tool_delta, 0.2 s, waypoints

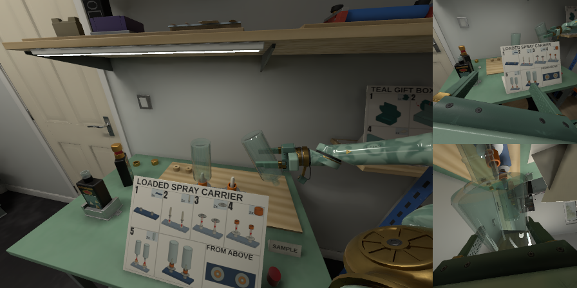R 167 297 459, -91 24 34, -35 -1 -94, 85. L -386 288 43, 40 22 89, 86 25 -45, 110. Base. Head -36 28. Camera 574, 0 46 89, 100 0 0

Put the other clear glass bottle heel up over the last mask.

R494500509500494500491 L500500500
